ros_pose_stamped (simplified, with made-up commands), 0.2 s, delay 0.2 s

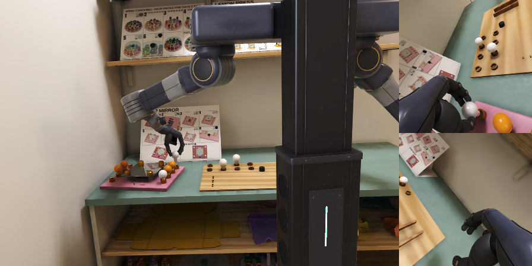R 417 -310 254, 14 4 -99, 96 26 14, 50, tips 15 14 124, 24 79 126, 6 79 125, -10 41 66, -22 39 60. L 574 344 93, 1 0 -100, -47 88 -1, 26, tips 15 -25 124, 23 -67 125, 6 -67 125, -10 -42 56, -22 -42 51. Base. Camera -800 316 460, 98 -6 -20, -8 -100 -6
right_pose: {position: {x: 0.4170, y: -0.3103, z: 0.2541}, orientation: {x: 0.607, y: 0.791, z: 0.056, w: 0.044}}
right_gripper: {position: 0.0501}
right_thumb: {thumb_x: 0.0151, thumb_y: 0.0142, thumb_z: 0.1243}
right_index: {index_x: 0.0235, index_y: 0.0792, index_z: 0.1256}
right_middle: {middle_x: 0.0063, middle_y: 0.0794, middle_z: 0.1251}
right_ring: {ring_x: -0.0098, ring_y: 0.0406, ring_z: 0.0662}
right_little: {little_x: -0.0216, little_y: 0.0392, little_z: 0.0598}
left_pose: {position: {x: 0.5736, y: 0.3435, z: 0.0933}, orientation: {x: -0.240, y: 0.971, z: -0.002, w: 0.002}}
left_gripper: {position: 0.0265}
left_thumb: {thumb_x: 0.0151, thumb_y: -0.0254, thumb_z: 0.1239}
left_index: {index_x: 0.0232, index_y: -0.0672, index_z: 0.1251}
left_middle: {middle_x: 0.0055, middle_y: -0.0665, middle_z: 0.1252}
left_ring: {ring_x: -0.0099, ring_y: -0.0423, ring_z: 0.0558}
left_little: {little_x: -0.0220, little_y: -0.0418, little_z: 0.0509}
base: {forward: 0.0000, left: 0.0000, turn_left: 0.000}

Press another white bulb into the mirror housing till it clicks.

right_pose: {position: {x: 0.4169, y: -0.3103, z: 0.2541}, orientation: {x: 0.607, y: 0.791, z: 0.057, w: 0.043}}
right_gripper: {position: 0.0499}
right_thumb: {thumb_x: 0.0150, thumb_y: 0.0138, thumb_z: 0.1243}
right_index: {index_x: 0.0240, index_y: 0.0796, index_z: 0.1256}
right_ring: {ring_x: -0.0099, ring_y: 0.0409, ring_z: 0.0663}
right_little: {little_x: -0.0215, little_y: 0.0393, little_z: 0.0598}
left_pose: {position: {x: 0.5746, y: 0.3428, z: 0.0866}, orientation: {x: -0.240, y: 0.971, z: 0.000, w: 0.000}}
left_gripper: {position: 0.0119}
left_thumb: {thumb_x: 0.0169, thumb_y: -0.0489, thumb_z: 0.1164}
left_index: {index_x: 0.0222, index_y: -0.0564, index_z: 0.1220}
left_middle: {middle_x: 0.0054, middle_y: -0.0541, middle_z: 0.1204}
left_ring: {ring_x: -0.0100, ring_y: -0.0425, ring_z: 0.0557}
left_little: {little_x: -0.0216, little_y: -0.0419, little_z: 0.0508}
